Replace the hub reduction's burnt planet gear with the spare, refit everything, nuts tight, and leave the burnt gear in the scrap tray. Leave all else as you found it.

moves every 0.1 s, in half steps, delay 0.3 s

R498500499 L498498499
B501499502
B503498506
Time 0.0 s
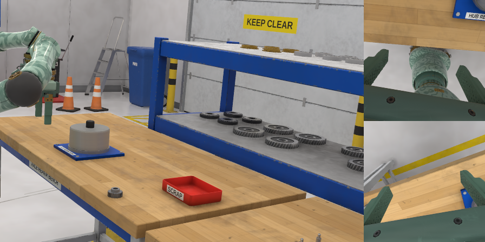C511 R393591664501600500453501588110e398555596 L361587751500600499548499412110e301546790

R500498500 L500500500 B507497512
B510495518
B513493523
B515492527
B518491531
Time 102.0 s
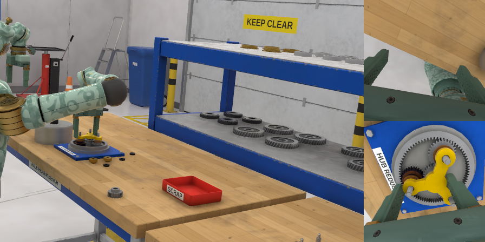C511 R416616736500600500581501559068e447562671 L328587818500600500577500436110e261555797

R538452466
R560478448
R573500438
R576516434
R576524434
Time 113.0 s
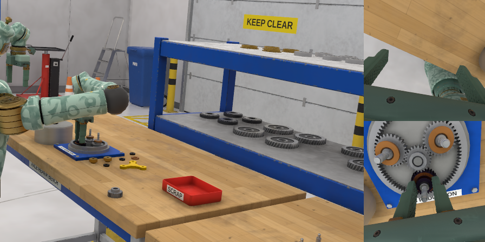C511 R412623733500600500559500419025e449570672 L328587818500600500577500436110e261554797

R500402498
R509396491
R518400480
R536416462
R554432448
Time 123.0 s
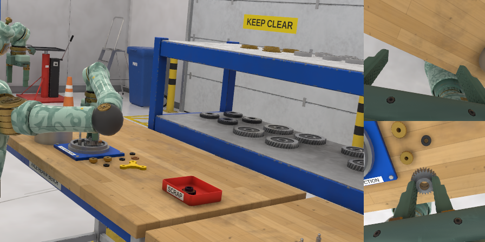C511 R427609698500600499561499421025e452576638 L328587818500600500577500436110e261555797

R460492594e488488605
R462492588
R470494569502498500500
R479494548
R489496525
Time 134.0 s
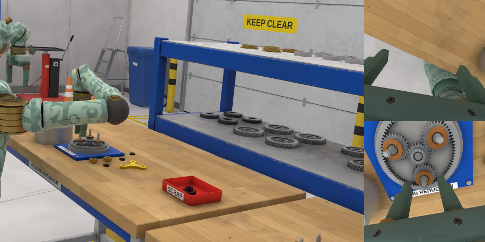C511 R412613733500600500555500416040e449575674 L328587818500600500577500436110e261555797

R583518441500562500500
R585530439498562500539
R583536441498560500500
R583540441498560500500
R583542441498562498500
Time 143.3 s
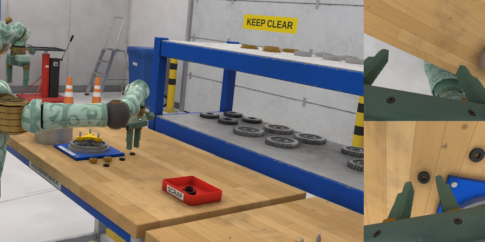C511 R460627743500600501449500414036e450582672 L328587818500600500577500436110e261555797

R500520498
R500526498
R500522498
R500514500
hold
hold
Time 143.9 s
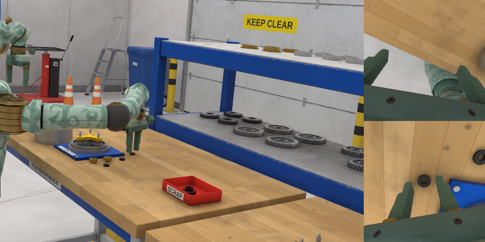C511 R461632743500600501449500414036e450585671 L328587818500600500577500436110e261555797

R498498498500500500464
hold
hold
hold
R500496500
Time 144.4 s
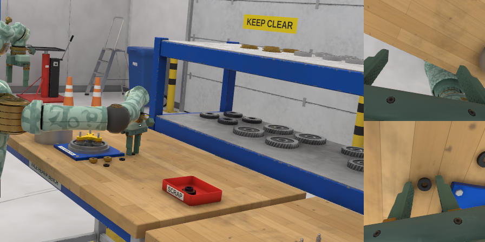C511 R461633742500600501449500414021e450585671 L328587818500600500577500436110e261555797

R496478500
R486458500
R463444504
R439438509
R422444512
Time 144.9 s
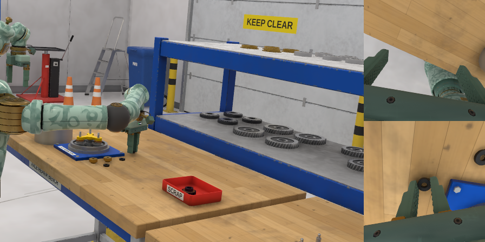C511 R458627743500600501449501414020e450583671 L328587818500600500577500436110e261555797

R412452513
R408460512
R408466512
R408472512
R416478511
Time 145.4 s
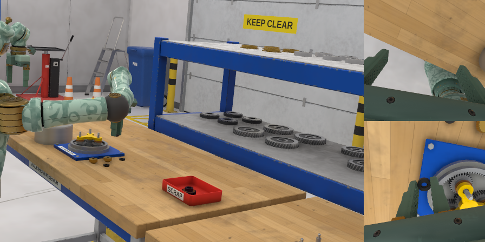C511 R436614746501600501449501414020e448576676 L328587818500600500577500436110e261555797

R435488509
R457496505
R478500502
hold
hold
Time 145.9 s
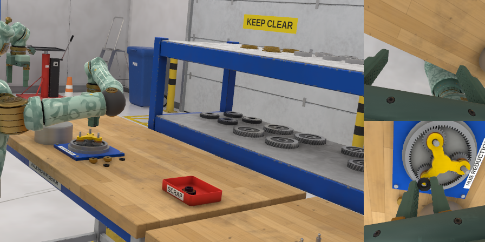C511 R419610749500600500449501414020e445574684 L328587818500600500577500436110e261555797

hold
R500504500
R502510500
R500514500
R500516500
R500520498
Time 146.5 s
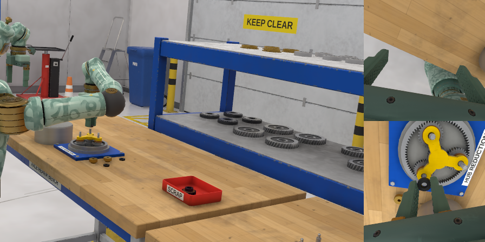C511 R418611749500600501449500414020e445575684 L328587818500600500577500436110e261555797

R500522498
R500520500
R500514500
hold
hold
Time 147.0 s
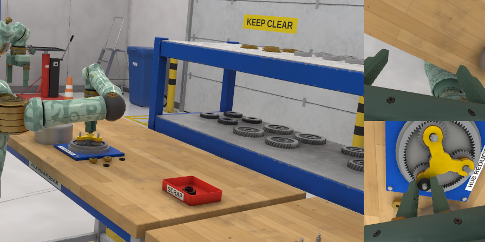C511 R419617749500600500449500414020e445579684 L328587818500600500577500436110e261555797

hold
R500502498500500500516
hold
hold
hold
R500488500
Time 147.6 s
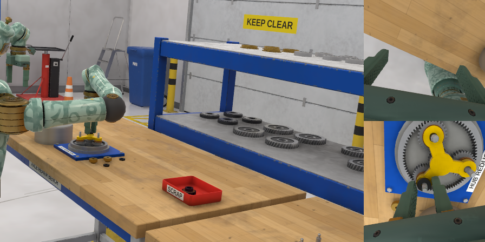C511 R419618749500600500449500414036e446579684 L328587818500600500577500436110e261555797

R498468500
R501450494500498500500
R506444485500496500500
R516458464500494500500e509480473
R527484437500492500500
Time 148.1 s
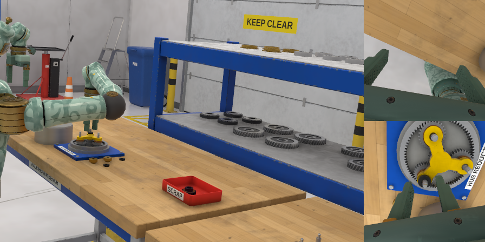C511 R419612749500600500449500414036e445575684 L328587818500600500577500436110e261555797

R537508418500492500500
R540522412500492500500
R540530412498492500500
R538534414498492500500
R538540414498494500500
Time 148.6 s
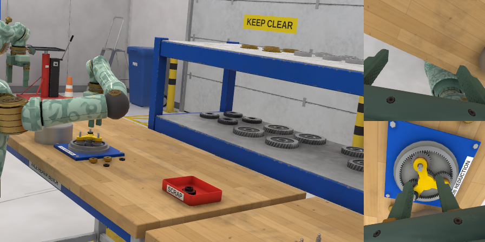C511 R427609731500600501455501411036e451575666 L328587818500600500577500436110e261555797

R537542416500494500500
R535542419500492500500
R532540425498492500500
R529536437498494500500
R521530454500494500500
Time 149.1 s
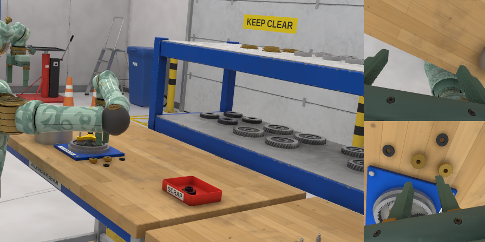C511 R437620708500600501462501407036e452582639 L328587818500600500577500436110e261555797

R511520471500494500500
R503508488
hold
hold
hold
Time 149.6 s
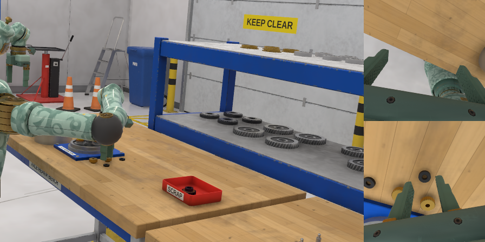C511 R441627697500600501467500406036e449584626 L328587818500600500577500436110e261555797

R500514498
R500528498
R500528498
R502518498
R500510498
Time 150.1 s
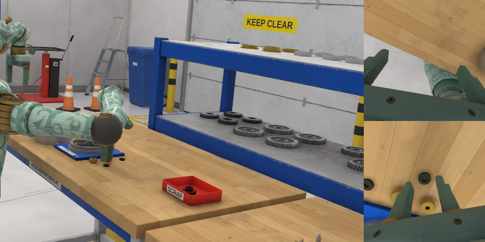C511 R441630697500600500467500406036e449586626 L328587818500600500577500436110e261555797

hold
hold
R500498500500500500464
hold
hold
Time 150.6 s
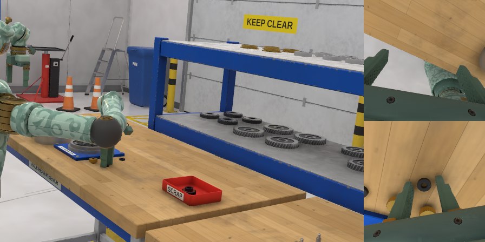C511 R442633697500600500467500406036e449586626 L328587818500600500577500436110e261555797

hold
R498494500
R498476500
R493454505
R475440527
R456436552
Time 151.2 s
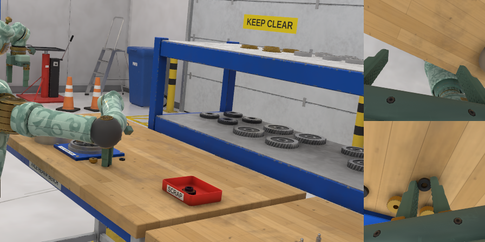C511 R442631697500600500467500406020e449586626 L328587818500600500577500436110e261555797

R444448566
R436458573
R433466577
R433472577
R433478575
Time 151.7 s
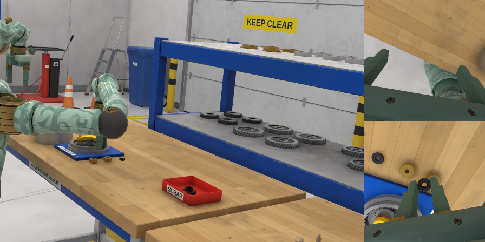C511 R430616711500600500467500406020e453580646 L328587818500600500577500436110e261555797

R438482570
R452486557
R466492538
R482496518
hold
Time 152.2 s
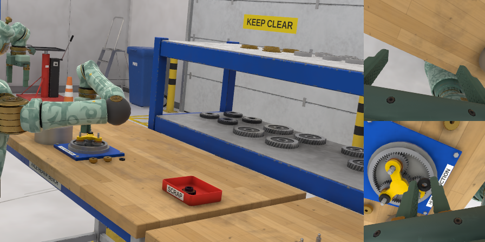C511 R414610731500600500467500406020e450577672 L328587818500600500577500436110e261555797

hold
hold
R500504498
R502510498
R502514498
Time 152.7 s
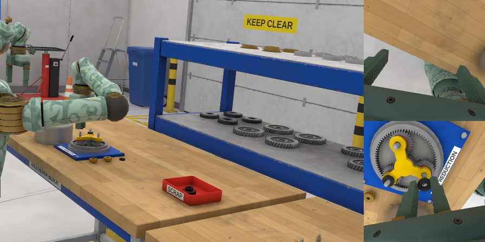C511 R411610733500600501467501406020e449576675 L328587818500600500577500436110e261555797

R500518498
R500522498
R500522498
R498518500
R498514500
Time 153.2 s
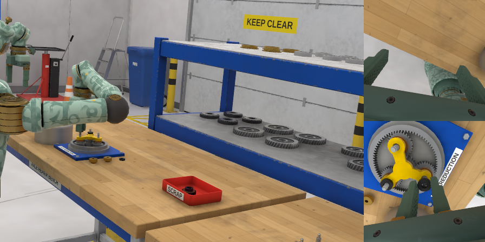C511 R412614733500600501467500406020e449579675 L328587818500600500577500436110e261555797

hold
R500502498
hold
hold
R500502498500500500515
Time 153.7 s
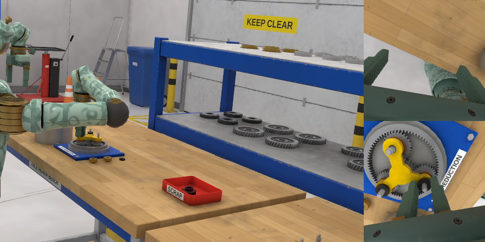C511 R412618733500600501467501406020e449581675 L327587818500600500577500436110e261555797

hold
hold
hold
R500488500
R500466500
R506446497
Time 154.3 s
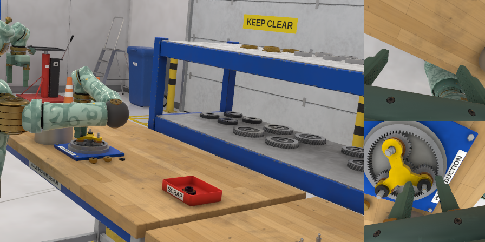C511 R412618733500600501467501406035e449582674 L328587818500600500577500436110e261555797

R521434492
R544448485
R569480477
R583512473
R585534473
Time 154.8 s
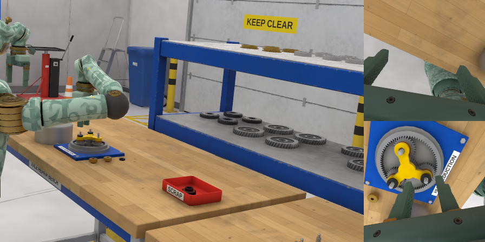C511 R419605731500600501467501406035e449573671 L327587818500600500577500436110e261555797

R581546475
R577552474
R575558476
R567558479
R554552482
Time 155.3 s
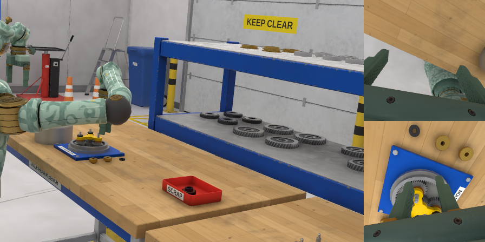C511 R442616724499600500467500406035e453577656 L328587818500600500577500436110e261555797

R538540486
R521524492
hold
R500500498
hold
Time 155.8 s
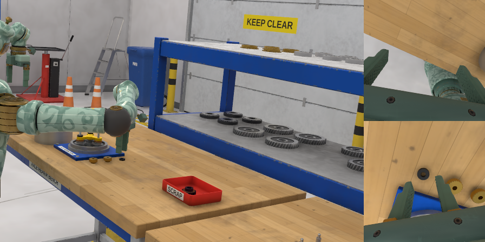C511 R453627721499600500467500406035e453583649 L328587818500600500577500436110e261555797

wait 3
R498498500
hold
hold
R500514500
R500526500
R500526498
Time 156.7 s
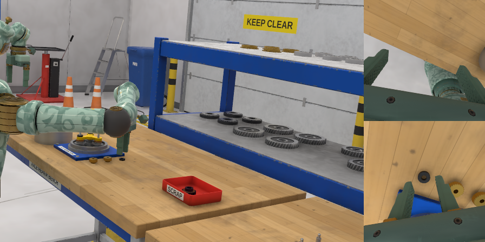C511 R453627721500600501467500406035e453583649 L328587818500600500577500436110e261555797

R500520498
R500510498
hold
hold
R500498500500500500464
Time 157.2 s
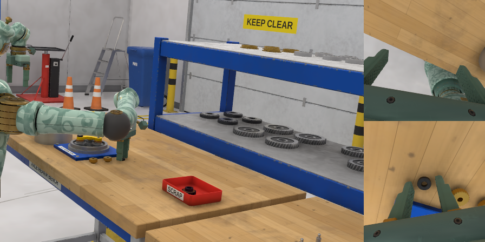C511 R453633721500600501467500406035e453586649 L328587818500600500577500436110e261555797

hold
hold
hold
R498496500
R494480501
R487458505
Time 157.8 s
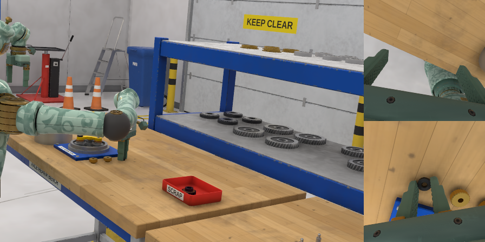C511 R453633721500600501467500406020e453586649 L328587818500600500577500436110e261555797

R472440515
R455432525
R442434534
R435440539
R431450539
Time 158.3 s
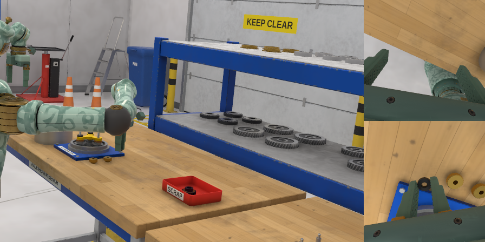C511 R447621724500600501467501406020e453581653 L328587818500600500577500436110e261555797

R434464537
R448482531
R466498520
R481502508
hold
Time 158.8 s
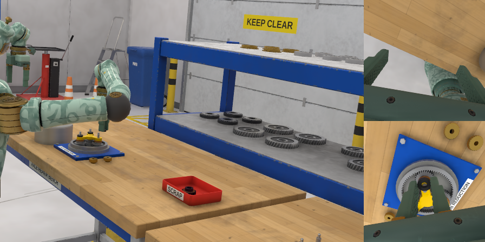C511 R430610735500600500467500406020e450574668 L327587818500600500577500436110e261555797

hold
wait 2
R500504500
R500508500
R500512498
R500516498
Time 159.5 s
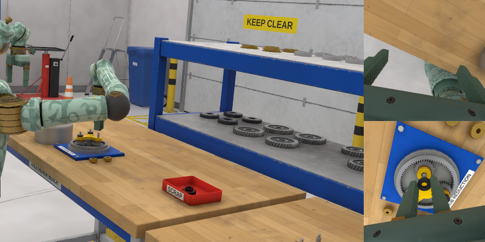C511 R428610735500600500467500406020e450575669 L328587818500600500577500436110e261555797

R500520498
R500522500
R500520500
R498514500
R498506500
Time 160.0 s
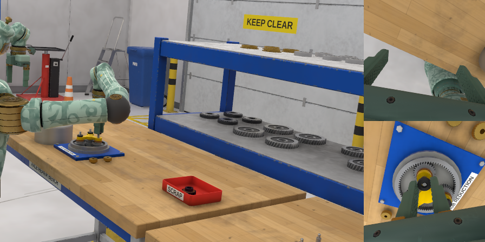C511 R428615735500600500467500406020e451578669 L328587818500600500577500436110e261555797

hold
hold
R500502498500500500515
hold
hold
hold
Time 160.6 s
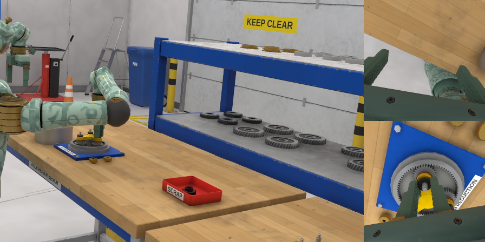C511 R428617735500600501467500406020e451579669 L328587818500600500577500436110e261555797

R498488500500486500500
R498470500500464500500
R502456496500440500500
R505454487500418500500
R513470471502406500500
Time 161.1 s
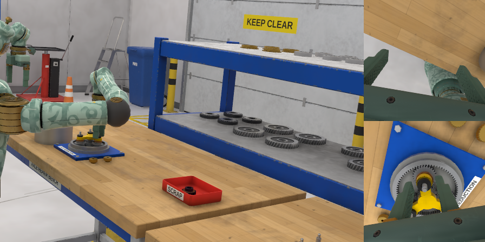C511 R428616735500600500475500403035e451577669 L328587818500600500577500436110e261555797

R523502454502404500500
R530530443500402500505
R533546437500402500500
R531552439500402500500
R528554445500400500500
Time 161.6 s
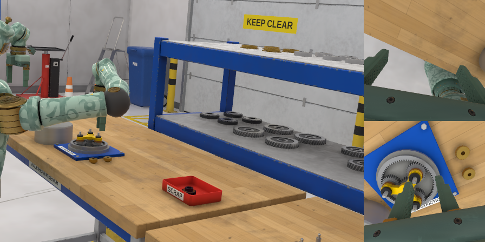C511 R432611728500600500554500416035e452571658 L328587818500600500577500436110e261555797

R523548454500402500500
R516536466500402500500
R508520481500424500500
R503506492500464500500
hold
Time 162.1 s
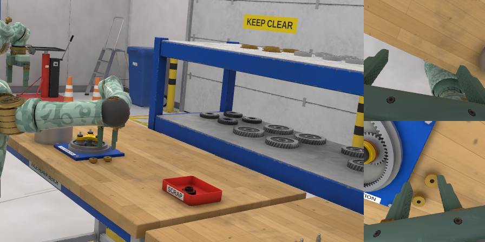C511 R440626713499600500600501504040e452576642 L328587818500600500577500436110e261555797

hold
R500512500
R500526500
R500526498
R500520498
